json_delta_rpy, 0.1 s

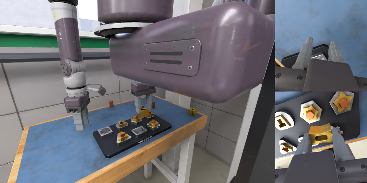R 268 7 896, 0 -1 -100, -13 -99 1, 43. L 344 251 868, 0 0 -100, 83 -55 0, 35. Base. Camera -139 320 1134, 78 -55 -29, -57 -82 -1

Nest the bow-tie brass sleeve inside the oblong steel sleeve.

{"right": {"position": {"x": -12.4, "y": 16.5, "z": -4.7}, "rotation": {"roll": 0.0, "pitch": 0.0, "yaw": 2.4}, "grip": 0.35}, "left": {"position": {"x": 0.1, "y": 0.3, "z": -0.2}}}
